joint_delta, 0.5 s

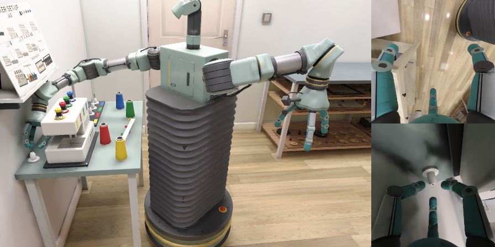R joints 72 52 -81 67 120 -53 -68, 666 -337 67, 48 44 -76, -5 88 47, 38, tips 0 -27 146, 24 14 146, -23 13 146. L joints 107 24 64 110 24 127 86, 163 586 311, 0 0 -100, 0 -100 0, 142, tips 0 82 147, 71 -41 147, -71 -41 147. Torso joints 270. Base. Camera 939 796 698, -66 -59 -46, -68 73 3

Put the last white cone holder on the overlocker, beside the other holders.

R528475460493446498601501t500500500i500500500m499501500 B500500500
